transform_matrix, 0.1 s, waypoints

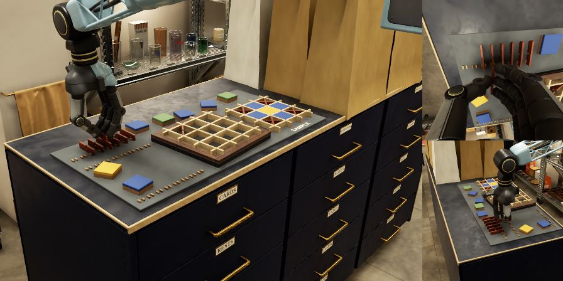R 802 326 82, -3 -10 -99, -17 -98 11, 0, tips 0 -12 175, 30 11 178, 0 10 178, -30 10 178. Base. Camera -117 997 574, 58 -70 -42, -76 -65 2
matrix: 0.984 -0.172 -0.034 0.802 -0.175 -0.979 -0.105 0.326 -0.016 0.109 -0.994 0.082; gripper: 0.000; thumb: 0.000 -0.012 0.175; index: 0.030 0.011 0.178; middle: 0.000 0.010 0.178; ring: -0.030 0.010 0.178
base: 0.000 0.000 0.000

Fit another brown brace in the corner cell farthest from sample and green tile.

matrix: 0.935 -0.343 -0.095 0.738 -0.351 -0.931 -0.099 0.262 -0.055 0.126 -0.991 0.084; thumb: 0.000 0.008 0.165; index: 0.030 0.000 0.173; middle: 0.000 0.000 0.173; ring: -0.030 -0.002 0.173
